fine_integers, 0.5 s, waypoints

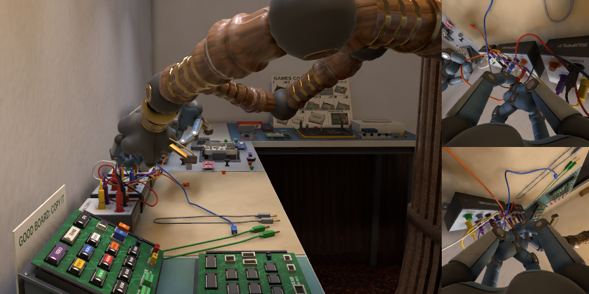R 632 -136 148, 23 77 -59, 0 61 79, 0, tips 0 22 146, 10 0 173, 0 -24 104, -9 0 173. L 710 -13 129, 31 -71 -64, -21 60 -77, 0, tips 0 -20 147, 13 0 176, 0 24 106, -13 0 175. Base. Camera 581 1174 383, -6 -98 -18, -100 6 0
63243,-13638,14844,1484,26275,12963,0,0,2157,14564,963,-4,17326,0,-2351,10404,-918,9,17328,70991,-1340,12917,-4889,26361,-12293,0,0,-2035,14742,1289,3,17584,0,2440,10634,-1275,23,17505,0,0,0

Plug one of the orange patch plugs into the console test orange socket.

61240,-12641,15621,2267,25238,11920,0,0,2557,14079,168,0,16831,0,-2426,10816,-126,9,16840,70976,-1329,12931,-4894,26361,-12283,0,0,-2603,14071,-583,-12,16354,0,2536,11364,517,-13,16339,4,-9,-1
